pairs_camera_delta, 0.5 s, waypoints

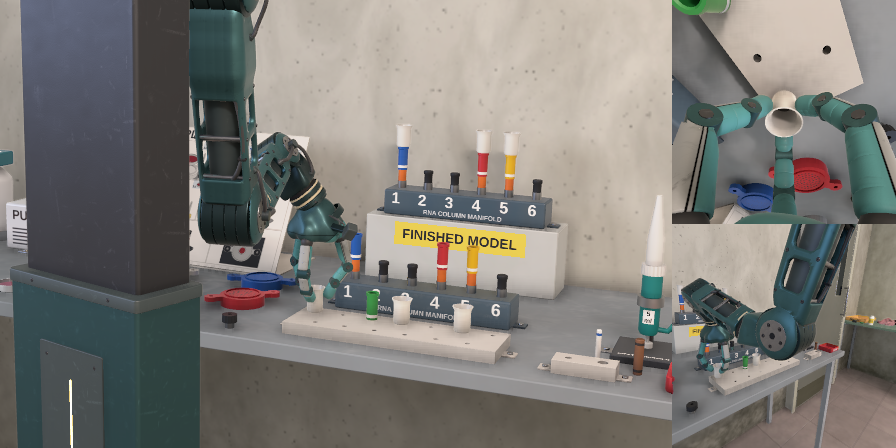R -35 114 1912, -2 98 20, -99 1 -14, 26, tips 0 -21 152, 18 10 152, -19 11 151. Base. Camera 551, 3 -98 -20

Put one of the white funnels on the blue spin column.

position x=+3 y=-38 z=-5 grip=-19 thumb thumb_x=+0 thumb_y=+10 thumb_z=-3 index index_x=-13 index_y=-7 index_z=-5 middle middle_x=+11 middle_y=-6 middle_z=-5 | base forward=+0 left=+0 turn_left=+0.0
